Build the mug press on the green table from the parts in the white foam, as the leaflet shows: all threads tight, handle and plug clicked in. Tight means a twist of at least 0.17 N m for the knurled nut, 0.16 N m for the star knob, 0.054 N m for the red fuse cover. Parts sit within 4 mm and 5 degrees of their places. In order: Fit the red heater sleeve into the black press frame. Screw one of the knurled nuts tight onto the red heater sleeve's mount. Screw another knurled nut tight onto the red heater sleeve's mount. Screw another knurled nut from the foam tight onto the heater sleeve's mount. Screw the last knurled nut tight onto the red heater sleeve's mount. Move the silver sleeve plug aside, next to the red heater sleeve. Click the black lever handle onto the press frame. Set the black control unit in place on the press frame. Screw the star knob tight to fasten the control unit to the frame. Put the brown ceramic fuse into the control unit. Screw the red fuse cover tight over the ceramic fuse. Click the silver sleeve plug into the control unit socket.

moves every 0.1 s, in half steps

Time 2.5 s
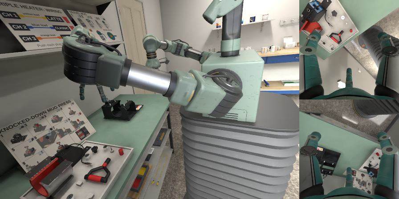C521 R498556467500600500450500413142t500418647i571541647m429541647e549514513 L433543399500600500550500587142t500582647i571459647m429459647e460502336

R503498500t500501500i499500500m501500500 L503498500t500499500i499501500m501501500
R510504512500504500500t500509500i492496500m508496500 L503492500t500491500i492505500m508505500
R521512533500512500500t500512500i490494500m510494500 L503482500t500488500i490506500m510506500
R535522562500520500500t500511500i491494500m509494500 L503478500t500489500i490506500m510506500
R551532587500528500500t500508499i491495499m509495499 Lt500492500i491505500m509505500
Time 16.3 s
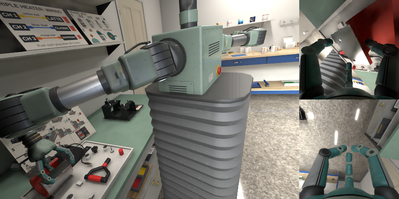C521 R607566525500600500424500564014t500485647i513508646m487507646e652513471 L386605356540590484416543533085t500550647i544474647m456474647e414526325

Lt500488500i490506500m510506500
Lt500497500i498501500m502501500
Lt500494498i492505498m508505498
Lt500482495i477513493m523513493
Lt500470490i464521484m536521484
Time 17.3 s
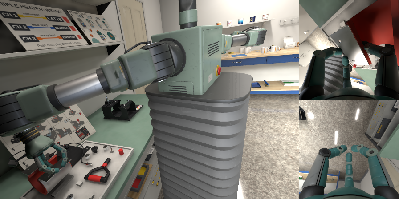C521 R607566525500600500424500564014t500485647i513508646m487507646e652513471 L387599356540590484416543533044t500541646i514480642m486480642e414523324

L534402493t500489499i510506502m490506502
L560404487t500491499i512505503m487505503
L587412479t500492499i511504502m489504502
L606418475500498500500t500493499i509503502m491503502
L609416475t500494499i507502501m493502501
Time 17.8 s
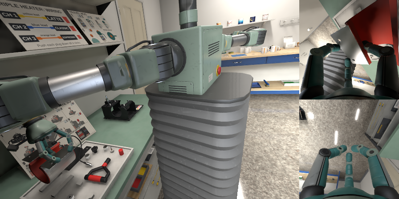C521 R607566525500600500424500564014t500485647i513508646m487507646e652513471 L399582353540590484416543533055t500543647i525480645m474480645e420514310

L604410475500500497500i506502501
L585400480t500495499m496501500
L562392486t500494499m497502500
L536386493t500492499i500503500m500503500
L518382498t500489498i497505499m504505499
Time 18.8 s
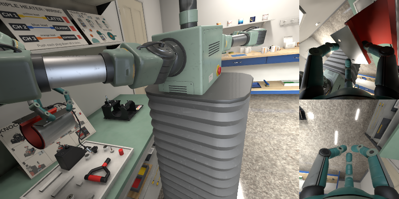C521 R607566525500600500424500564014t500485647i513508646m487507646e651513471 L416537349542589484417545533059t500542647i529479646m471480646e428499300

L503408497t500491498
L503416497i499505499m501504499
L503440497t500492499i499504500
hold
L501486499t500491498i498505499m502505499
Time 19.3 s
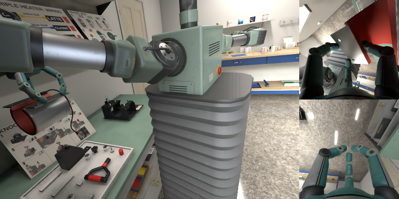C521 R607566525500600500424500564014t500485647i513508646m487507646e651513471 L416524349542589484417545533059t500542647i529479646m471479646e430485301

Lt500491498
L500494500500500503500i499504499m501504499
hold
L503494500
L504494498502500504500i498505499m502505499
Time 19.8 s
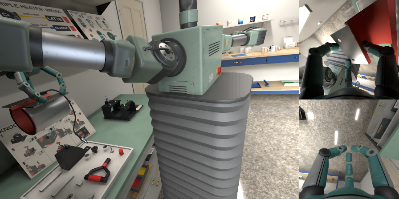C521 R607566525500600500424500564014t500485647i513508646m487507646e651513471 L416524349542589483417545532059t500542647i529479646m471479646e430484302

Lt500490498m503505499
Li497506499
hold
hold
hold
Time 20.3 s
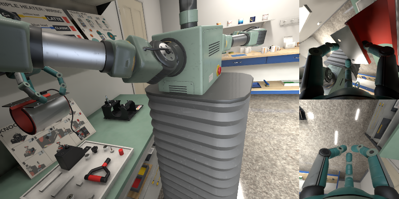C521 R607566525500600500424500565014t500485647i513508646m487507646e651513471 L416524349541590484416544533059t500542647i529479646m471480646e431484301

hold
hold
hold
hold
hold
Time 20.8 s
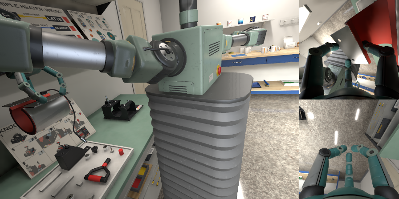C521 R607566525500600500424500564014t500485647i513508646m487507646e651513471 L416524349541590484416544533059t500542647i529480646m471480646e431484301

hold
hold
hold
hold
hold
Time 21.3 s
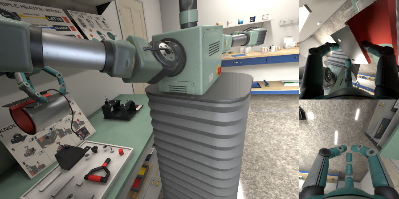C521 R607566525500600500424500564014t500485647i513508646m487507646e651513471 L416524349541590484416544533059t500542647i529480646m471480646e431484301

hold
hold
hold
hold
hold
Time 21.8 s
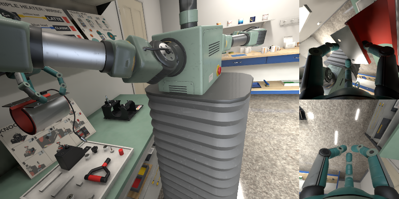C521 R607566525500600500424500564014t500485647i513508646m487507646e651513471 L416524349541590484416544533059t500542647i529480646m471480646e431484301

hold
hold
hold
hold
hold
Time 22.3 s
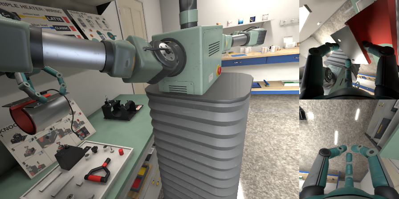C521 R607566525500600500424500564014t500485647i513508646m487507646e651513471 L416524349541590484416544533059t500542647i529479646m471480646e431484301

hold
hold
hold
hold
hold
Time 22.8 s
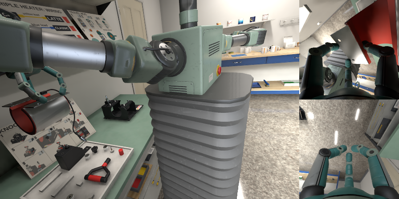C521 R607566525500600500424500564014t500485647i513508646m487507646e651513471 L416524349541590484416544533059t500542647i529480646m471480646e431484301

hold
hold
hold
hold
hold
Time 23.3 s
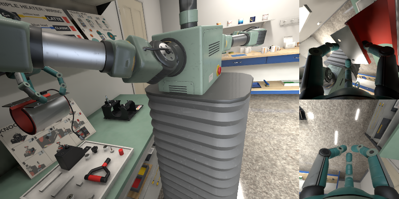C521 R607566525500600500424500564014t500485647i513508646m487507646e651513471 L416524349541590484416544533059t500542647i529480646m471480646e431484301

hold
hold
hold
hold
hold
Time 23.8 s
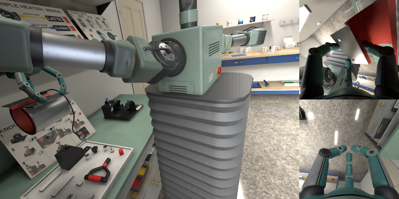C521 R607566525500600500424500564014t500485647i513508646m487507646e651513471 L416524349541590484416544533059t500542647i529480646m471480646e431484301

hold
hold
hold
hold
L510496522501494501500
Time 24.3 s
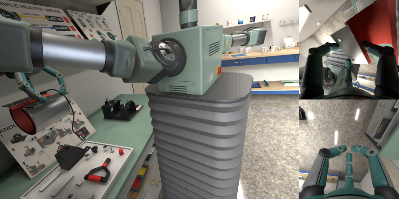C521 R607566525500600500424500564014t500485647i513508646m487507646e651513471 L416524349541590484416544532059t500542647i529479646m471480646e431484301

L519496547501490501500e480504525
L529496581501482501500e468512538
L537496604500476503500e459514554
L545496620501472501500e453520563
L547496624503472503500
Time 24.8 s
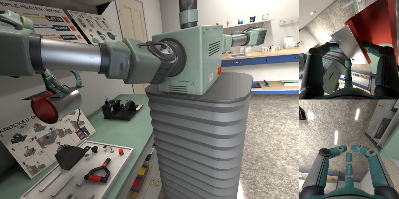C521 R607566525500600500424500565014t500485647i513508646m487507646e651513471 L422524365542590488413544522059t500542647i529480646m471480646e424487310

L548494625503472503500
L550494624503470503500
L550496624501470501500
L548496622503470500500
L547496624503470500500
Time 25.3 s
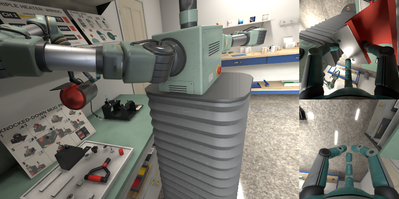C521 R607566525500600500424500564014t500485647i513508646m487507646e651513471 L433524395543590498410543502059t500542647i529480646m471480646e415490327

L545496620501472501500
L539496603501476501500
L531494579501480501500
L519494547
hold
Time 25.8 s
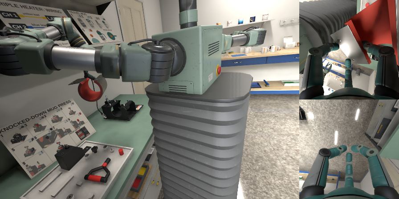C521 R607566526500600500424500564014t500485647i513508646m487507646e652513471 L440524414544590504411544489059t500542647i529480646m471480646e411491343

L503496503
hold
hold
hold
hold
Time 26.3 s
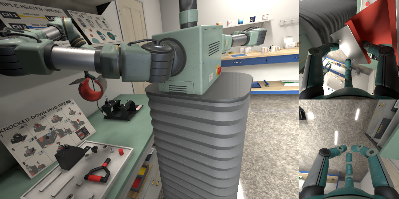C521 R607566525500600500424500564014t500485647i513508646m487507646e652513471 L440524414544590505411544489059t500542647i529480646m471480646e411491343

hold
B501499498
B503493489
B507485475
B511476461
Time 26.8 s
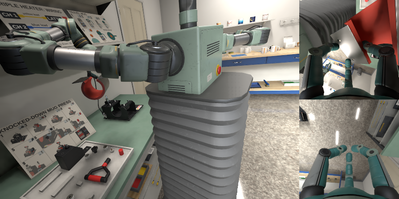C521 R614565525500600501427500568014t500485647i513508646m487507646e655513470 L441524422544590504411544493059t500542647i529479646m471480646e410491351

B514468448
B517461438
L509494508499500504500 B519457431
B519454428
B519454427
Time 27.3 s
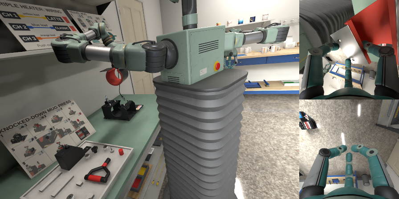C521 R652566528500600500446500584014t500485647i513508646m487507646e677513463 L460525471543590492411544515059t500542647i529480646m471480646e411491405

B518456430
L501494490 B517460435
B515466444
B512473456
B508481470
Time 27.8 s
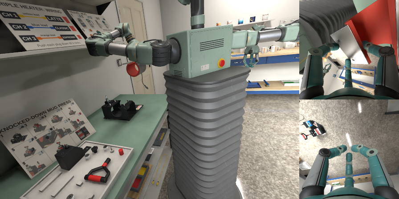C521 R685567521500600500465500594014t500485647i513508646m487507646e695513451 L484524505540590483416543533059t500542647i529480646m471479646e423491454

B504491484
hold
hold
hold
hold
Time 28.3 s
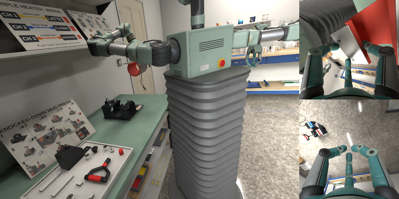C521 R686565518500600500466500594014t500485647i513508646m487507646e697513449 L485524506540590483417543535059t500542647i529480646m471480646e425491459

hold
Li498505499m502505499
hold
hold
hold
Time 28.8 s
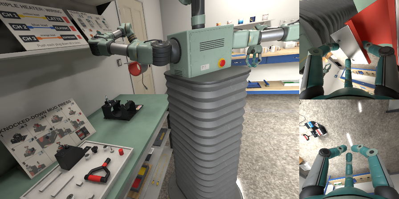C521 R687566519500600500466500594014t500485647i513508646m487507646e697513450 L486524507539590482417543535059t500542647i529480646m471479646e426491460

hold
hold
hold
hold
hold
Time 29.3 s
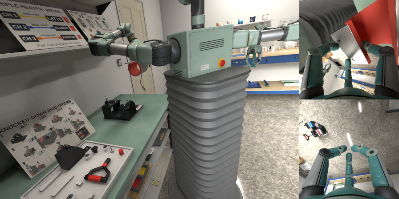C521 R687566519500600500466500594014t500485647i513508646m487507646e697513450 L486524507540590483417543535059t500542647i529480646m471479646e426491460

L493520496
L484548499
L477580501501502501500
L475594504
L479598502
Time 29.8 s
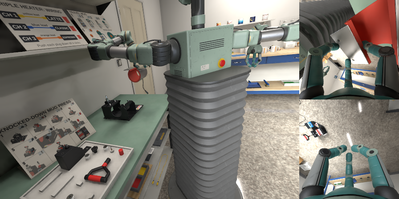C521 R686566519500600500466500594014t500485647i513508646m487507646e697513450 L482538508540590482417543535059t500542647i529480646m471479646e424497459

L484594499
L491588498
L494584497
L491582495
L483578492
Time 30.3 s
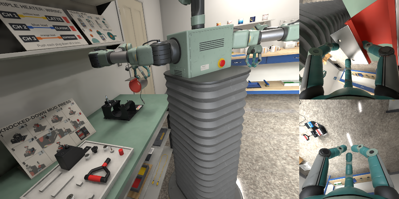C521 R687566519500600500466500594014t500485647i513508646m487507646e697513450 L481556508540590482417543535059t500542647i529480646m471479646e422508457

L464570486
L448560483
L435550482
L427540485
L420528492
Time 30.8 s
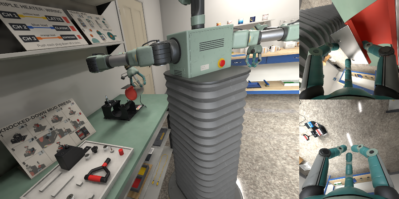C521 R686566519500600500466500594014t500485647i513508646m487507646e697513450 L469570505540590482417543535059t500542647i529479646m471479646e420513451

L416516500
L414508505
L414504511
L417506514
L423508516
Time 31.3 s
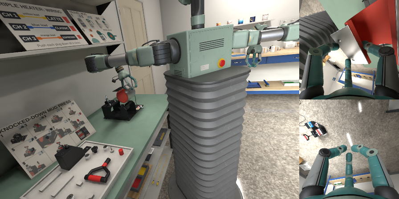C521 R686566519500600500466500594014t500485647i513508646m487507646e697513450 L451573507540590482417544535059t500542647i529479646m471479646e419513448

L430514517
L436518520
L441520520
L450518519
L465512512
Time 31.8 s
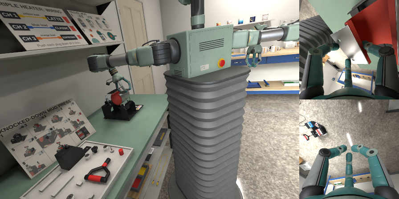C521 R686566519500600500466500594014t500485647i513508646m487507646e697513450 L438578512540590483417544535059t500542647i529479646m471479646e420513452

hold
hold
hold
hold
L499498499
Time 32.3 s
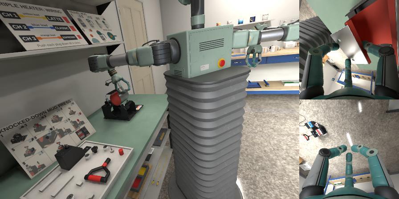C521 R686566519500600500466500594014t500485647i513508646m487507646e697513449 L437578512540590483417543536059t500542647i529479646m471479646e421514453

L496516499
L493538496
L491558495501498501500
L487568494
L488572492
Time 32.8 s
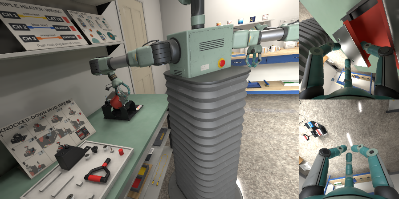C521 R686566519500600500466500594014t500485647i513508646m487507646e697513450 L435589512540590483417543535054t500538646i527484645m473478645e421518454

L490568493500498503500t500495499i501500500m500505500
L491560495t500498500i503499501m496506501
L490570493t500500499i504498501m495507502
L487574494t500501500m492508504
L486566498i503500501
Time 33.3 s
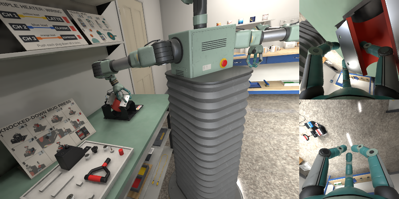C521 R687566518500600500466500594014t500485647i513508646m487507646e698513450 L435598511538591485416541536061t500539647i531482646m471471646e422524454

L489540506
L494532500t500498500i497503500m501506500
L496526499
Lt500499499i491509499m503502499
Li492509499
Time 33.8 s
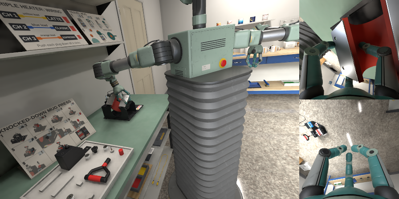C521 R687566519500600500466500594014t500485647i513508646m487507646e697513450 L434601512536592484415540535061t500536646i537474646m470482646e423525456

Lm500501500
Lt500498500i491509499m501501500
Lt500497500i489510499m503502499
hold
L496512499
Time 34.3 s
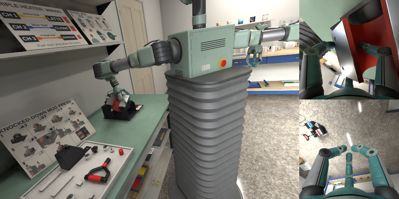C521 R687566519500600500466500594014t500485647i513508646m487507646e697513450 L434601512536592484415539535058t500535646i537474646m473485645e423525456

L497500497
L497490497t500499500i491510500m499499501
L496480499i493509500m497498501
L496478499t500499500i494508500m496498501
L499482499t500499500i495506499m496498501
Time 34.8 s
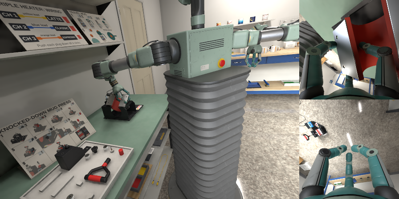C521 R686566519500600500466500594014t500485647i513508646m487507646e697513450 L433599512538591483416542534058t500536646i535478647m471483646e422524455

Lt500501500
L501492499501500499500i498502499
Lt500501500i500501500m498499500
L500496497i500501500
hold
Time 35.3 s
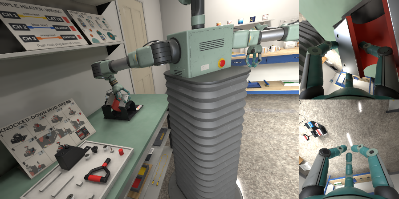C521 R686566519500600500466500594014t500485647i513508646m487507646e697513450 L433598512539591484416542535059t500538646i533481646m468482646e422524455

hold
hold
hold
Li499500500
hold
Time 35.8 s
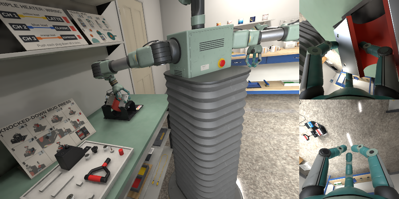C521 R686566519500600500466500594014t500485647i513508646m487507646e697513450 L433598511539591484416542535060t500538646i533481646m467481646e422524455

hold
hold
hold
hold
hold
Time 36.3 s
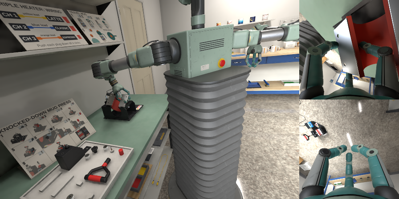C521 R686566519500600500466500594014t500485647i513508646m487507646e697513450 L433598511539591484416542535060t500538646i533481646m467481646e422524455

hold
hold
hold
hold
hold
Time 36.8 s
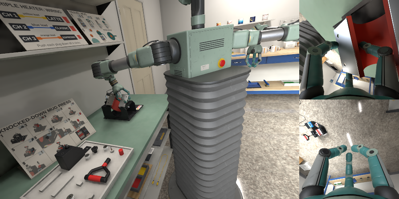C521 R686566519500600500466500594014t500485647i513508646m487507646e697513450 L433598511539591484416542535060t500538646i533481646m467481646e422524455

hold
hold
hold
hold
hold
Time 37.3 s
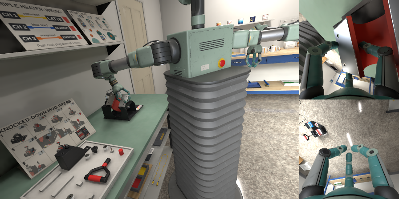C521 R686566519500600500466500594014t500485647i513508646m487507646e697513450 L433598511539591484416542535060t500538646i533481646m467481646e422524455

hold
hold
hold
hold
hold
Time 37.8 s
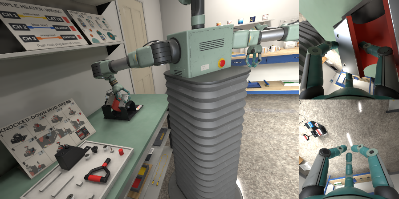C521 R686566519500600500466500594014t500485647i513508646m487507646e697513450 L433598511539591484416542535060t500538646i533481646m467481646e422524455

hold
hold
hold
hold
hold
